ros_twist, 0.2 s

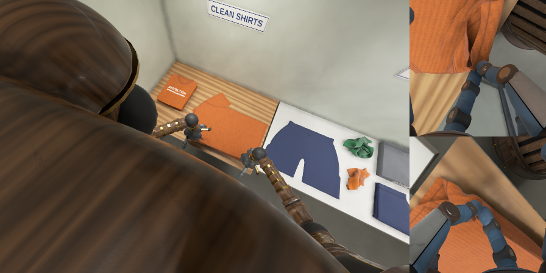R 406 -115 867, 0 0 -100, -18 98 0, 0, tips 0 -5 179, 115 0 177, 2 10 181, -120 0 176. L 303 305 955, 0 0 -100, -10 -99 0, 0, tips 0 11 182, 115 0 177, -2 -6 182, -115 0 177. Base. Head 38 70. Camera 76 34 1937, 27 20 -94, 61 -79 0

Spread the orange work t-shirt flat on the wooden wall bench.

right_twist: {linear: {x: 0.018, y: 0.007, z: 0.007}, angular: {x: 0.00, y: 0.00, z: 0.00}}
right_gripper: {position: 0.000}
right_thumb: {thumb_x: 0.000, thumb_y: 0.000, thumb_z: 0.000}
right_index: {index_x: 0.000, index_y: 0.000, index_z: 0.000}
right_middle: {middle_x: 0.000, middle_y: 0.000, middle_z: 0.000}
right_ring: {ring_x: 0.000, ring_y: 0.000, ring_z: 0.000}
left_twist: {linear: {x: 0.048, y: 0.007, z: 0.021}, angular: {x: 0.02, y: -0.03, z: -0.03}}
left_gripper: {position: 0.000}
left_thumb: {thumb_x: 0.000, thumb_y: 0.000, thumb_z: 0.000}
left_index: {index_x: 0.000, index_y: 0.000, index_z: 0.000}
left_middle: {middle_x: 0.000, middle_y: 0.000, middle_z: 0.000}
left_ring: {ring_x: 0.000, ring_y: 0.000, ring_z: 0.000}
cmd_vel: {linear: {x: 0.000, y: 0.000}, angular: {z: 0.00}}
head: {pan: 0.00, tilt: 0.00}
